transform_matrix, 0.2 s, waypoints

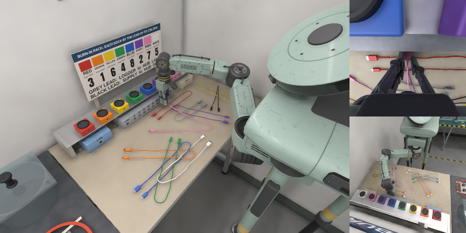R 757 -112 891, 1 0 -100, 1 -100 0, 15. Base. Camera 123 525 1582, 49 -56 -67, -76 -66 -1
matrix: 1.000 0.014 0.006 0.757 0.014 -1.000 0.001 -0.112 0.006 -0.001 -1.000 0.891; gripper: 0.015
base: 0.000 0.000 0.000

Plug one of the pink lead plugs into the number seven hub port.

matrix: 1.000 0.023 0.006 0.756 0.023 -1.000 0.001 -0.111 0.006 0.000 -1.000 0.891; gripper: 0.008
